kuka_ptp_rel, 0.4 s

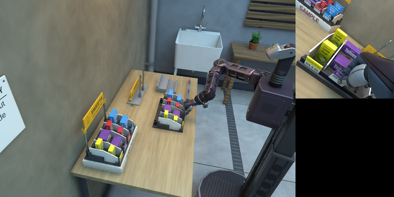R joints 86 27 -109 120 28 -67 100, 469 32 67, 11 15 -98, 96 24 14, 0, tips 12 34 105, 13 46 106, 5 37 57, -8 33 52, -17 32 48. Torso joints 674. Base. Camera 228 1135 965, 35 -73 -58, -89 -45 4

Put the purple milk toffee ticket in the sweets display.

PTP_REL {A1 -1.24, A2 -0.33, A3 0.05, A4 -2.35, A5 0.68, A6 1.70, A7 -0.45}
